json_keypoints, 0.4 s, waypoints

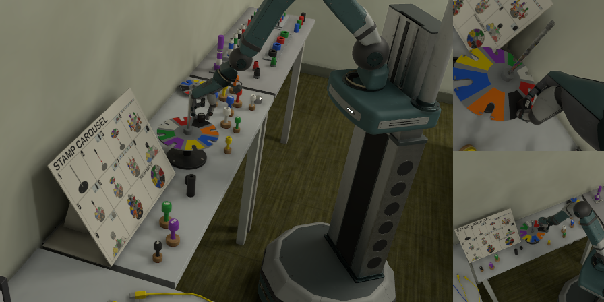R 567 -132 123, 0 0 -100, 96 -28 0, 13, tips 15 27 124, 15 65 125, 6 45 62. Base. Camera 1073 1407 1071, -31 -77 -55, -95 31 9
{"arm": {"points": [566.9, -132.1, 243.1, 550.9, -127.4, 123.1, 582.5, -136.7, 123.1], "thumb": [15.3, 26.9, 124.4], "index": [15.0, 64.8, 125.3], "middle": [6.3, 44.9, 62.3]}, "base": [0.0, 0.0, 0.000]}

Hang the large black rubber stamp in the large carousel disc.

{"arm": {"points": [588.6, -143.9, 242.2, 579.0, -140.9, 122.2, 598.1, -146.7, 122.2], "thumb": [16.2, 37.6, 122.1], "index": [16.6, 54.0, 122.5]}, "base": [-0.1, 0.0, 0.000]}
